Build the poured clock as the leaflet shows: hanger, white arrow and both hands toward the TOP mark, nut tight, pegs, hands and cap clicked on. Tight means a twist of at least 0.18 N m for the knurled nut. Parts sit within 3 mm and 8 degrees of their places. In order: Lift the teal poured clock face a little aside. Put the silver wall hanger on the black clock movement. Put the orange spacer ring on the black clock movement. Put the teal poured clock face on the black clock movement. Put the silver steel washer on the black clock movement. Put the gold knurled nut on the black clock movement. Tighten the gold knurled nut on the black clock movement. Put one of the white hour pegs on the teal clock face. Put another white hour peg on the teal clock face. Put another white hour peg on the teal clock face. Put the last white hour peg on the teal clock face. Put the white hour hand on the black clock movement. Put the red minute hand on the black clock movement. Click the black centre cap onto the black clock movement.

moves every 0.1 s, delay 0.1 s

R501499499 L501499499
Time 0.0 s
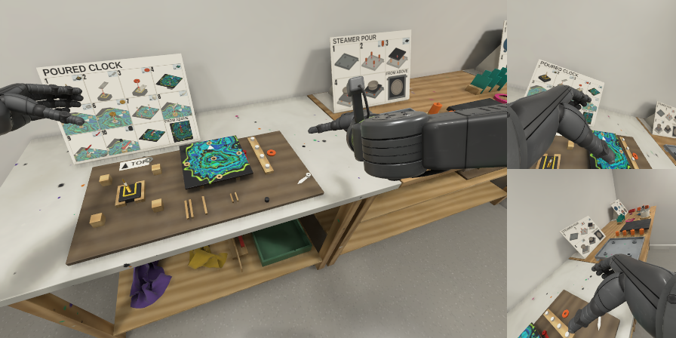C544 R541562350450552569583506555081t513490603i518589604m503590605r489590602l476588586e606515276 L424546338578540547550505413081t513510603i518411604m503411605r489410602l476412586e379583247 E503544

R500501498499500501500
R498507496496500507500
R493516492490500517500
R486527487482501530500e510516500
R479534479474503544500e515522498
R471536472466506557500e519529496
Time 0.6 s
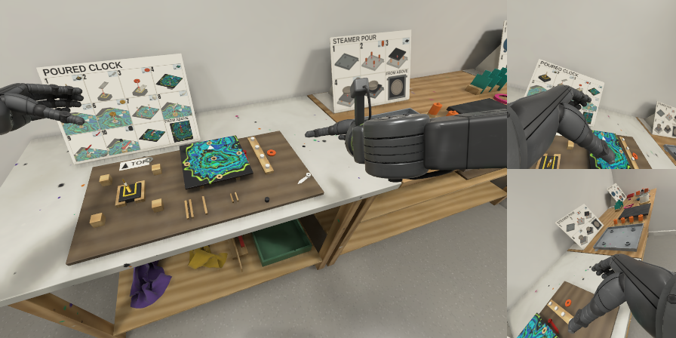C544 R538567348442550564581525553081t513490603i518589604m503590605r489590602l476588586e608518276 L424546338578540547550505413081t513510603i518411604m503411605r489410602l476412586e379583247 E503544

R465529466459511571500e523536492
R463516464452518582500e526542488
R467497467445525592500e527545482
R478476477440531600500e528546475
R498459493437536605500
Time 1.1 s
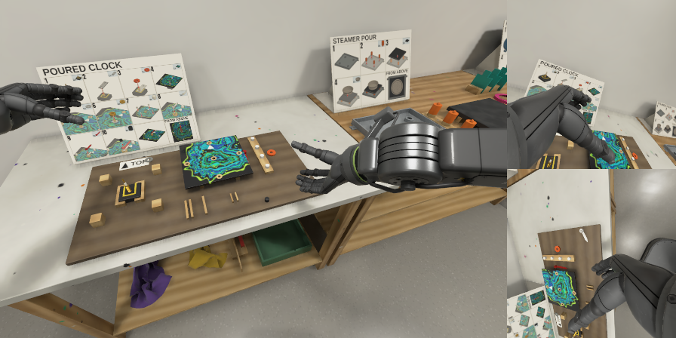C544 R524576335420512559517598503081t513490603i518589604m503590605r490590602l476588586e617532273 L424546338578540547550505413081t513510603i518411604m503411605r489410602l476412586e379583247 E503544

R524450511437541608500
R555451527439544609500
R584461537443547608500
R609478537451549604500
R626497530460550597500
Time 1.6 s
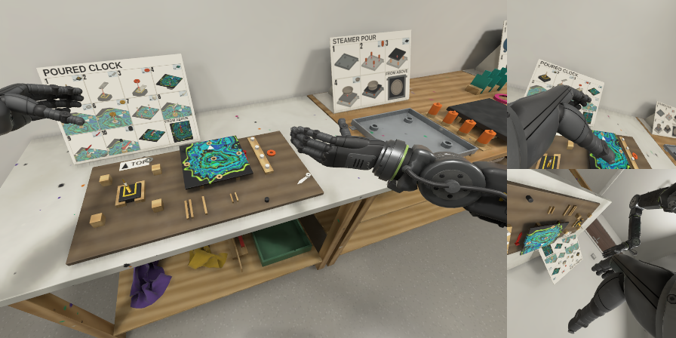C544 R536558341475496597403500475081t513490603i518589604m503590605r490590602l476588586e627549258 L424546338578540547550505413081t513510603i518411604m503411605r489410602l476412586e379583247 E503544

R632515517469551587500
R627526502477550575500
R614532489484548562500
R595532481489542549500
R573527479492534536500
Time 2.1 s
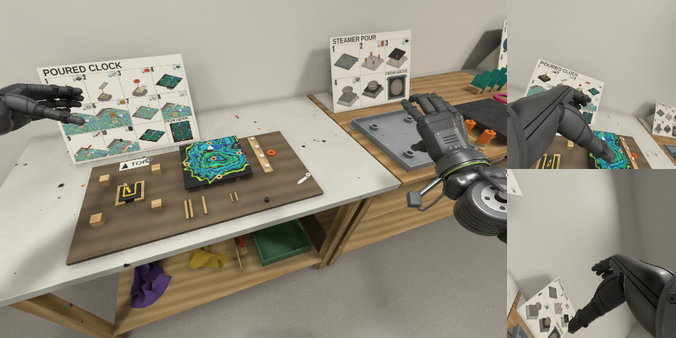C544 R587564348521542588475415546081t513490603i518589604m503590605r490590602l476588586e631554240 L424546338578540547550505413081t513510603i518411604m503411605r489410602l476412586e379583247 E503544

R549519482495525523500
R527511488497515512500
R512505494
hold
hold
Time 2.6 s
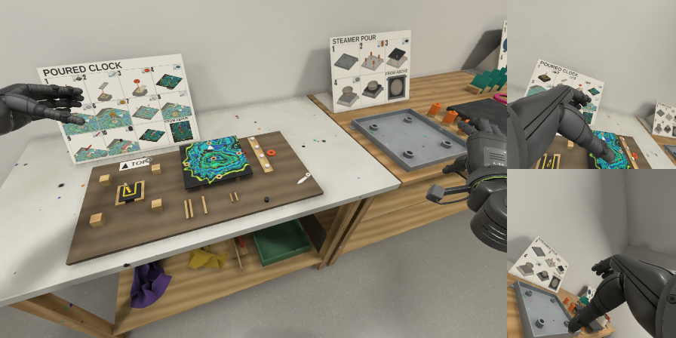C544 R608572342531557576521418553081t513490603i518589604m503590605r490590602l476588586e631554234 L424546339578540547550505413081t513510603i518411604m503411605r489410602l476412586e379583247 E503544

hold
hold
hold
hold
R500499498
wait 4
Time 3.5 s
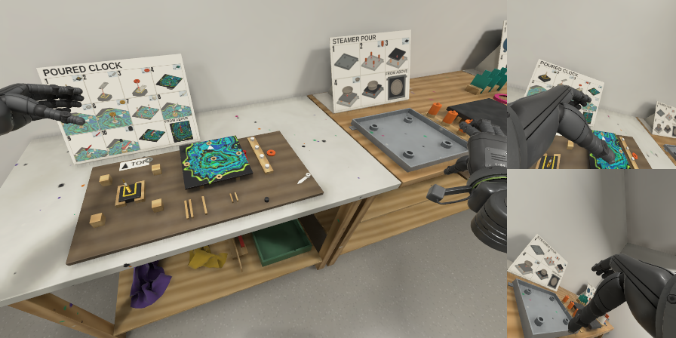C544 R608572342531558576522418553081t513490603i518589604m503590605r490590602l476588586e631554234 L424546338578540547550505413081t513510603i518411604m503411605r489410602l476412586e379583247 E503544

L500500499
L502501501500500502500
L505503504500500504500e499497505
L508505508500499506500e499495509
R500499499 L511508512501498509500e499492512
L514510516501498512500e498488514
L515513518501497516500e498484517
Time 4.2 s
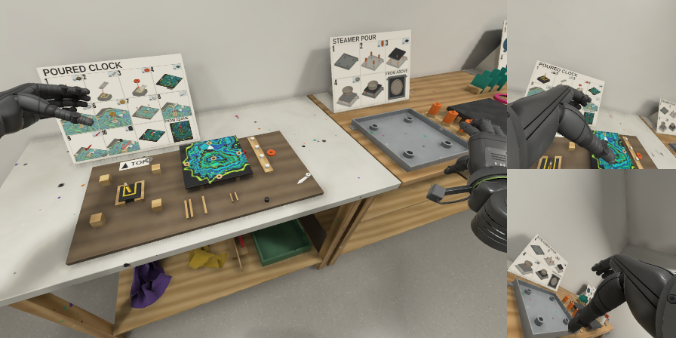C544 R608572342531558576522418553081t513490603i518589604m503590605r490590602l476588586e631554234 L426548341575545548550508414081t513510603i518411604m503411605r489410602l476412586e378581250 E503544

L514514519502496519500e497483516
L513516520503495521500
L510516520504494523500e497476516
L505517518505493525500e496474512
L499517516507493527500e496473508
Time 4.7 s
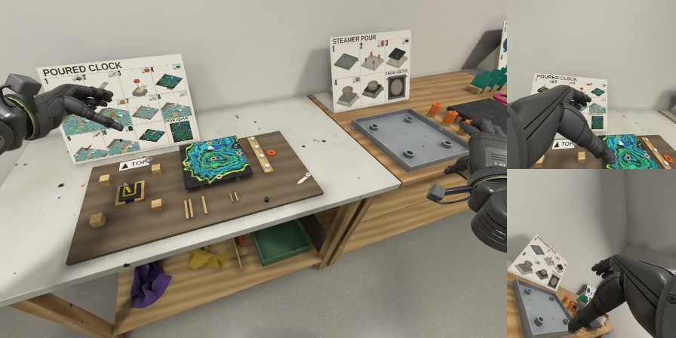C544 R608572342531558576522418553081t513490603i518589604m503590605r490590602l476588586e631554234 L431555350558562553551524417081t513510603i518411604m503410605r489410602l476412586e377574256 E503544

L493517514508492529500e494472503
L487516511509492529500e495473500
L480514508509491529500e494473496
L475513504509491527500e495476493
L471513500509492526500e495479489
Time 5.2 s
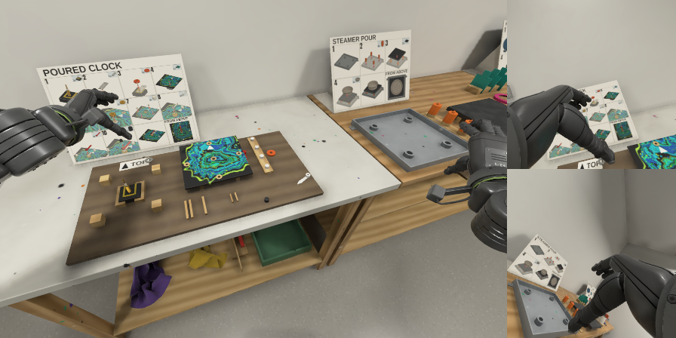C544 R608572342531558576522418553081t513490603i518589604m503590605r490590602l476588586e631554233 L427562356524572565544551426081t513510603i518411604m503410605r489410602l476412586e375563258 E503544

L469513496509493524500e495483485
L469513493508493522500e495486483
L470512491507494520500
L472511489506494518500
L476511489505496515500
